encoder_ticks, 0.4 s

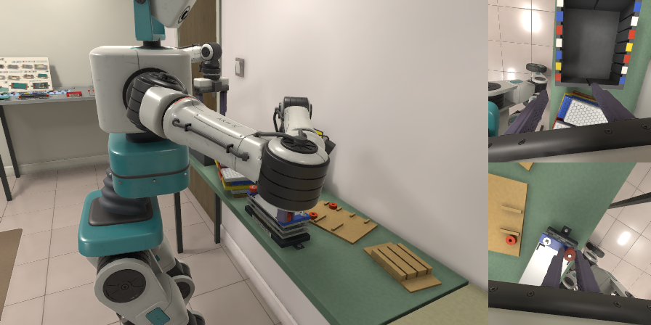R joints 71 63 -75 130 -98 94 128, 340 -245 86, 0 0 -100, -88 -47 1, 23. L joints 92 85 -77 134 100 -100 -19, 300 335 177, 0 0 -100, 94 35 0, 91. Torso joints 349. Base. Camera 1 -863 500, 32 87 -37, 94 -33 2
2851,2766,1199,3530,937,3121,3501,23,3089,3013,1171,3574,3187,906,1830,91,349,0,0,2048

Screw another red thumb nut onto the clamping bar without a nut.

2873,2768,1184,3530,944,3118,3946,38,3094,3011,1175,3573,3194,899,1831,91,345,0,0,2048
